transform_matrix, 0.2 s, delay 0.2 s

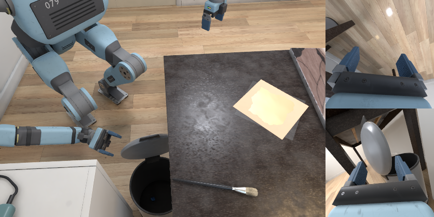R 523 -213 459, 93 27 27, 34 -90 -28, 72. L 521 447 717, 0 0 -100, 0 100 0, 94. Camera 977 -355 1276, -42 42 -81, 73 68 -3
right matrix: -0.163 0.342 0.926 0.523 -0.348 -0.898 0.270 -0.213 0.923 -0.278 0.265 0.459; gripper: 0.072
left matrix: -1.000 0.000 0.000 0.521 0.000 1.000 0.000 0.447 0.000 0.000 -1.000 0.717; gripper: 0.094

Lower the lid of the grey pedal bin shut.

right matrix: -0.230 0.357 0.906 0.567 -0.369 -0.893 0.258 -0.214 0.901 -0.275 0.337 0.454
left matrix: -1.000 -0.001 0.000 0.521 -0.001 1.000 -0.001 0.447 0.000 -0.001 -1.000 0.717
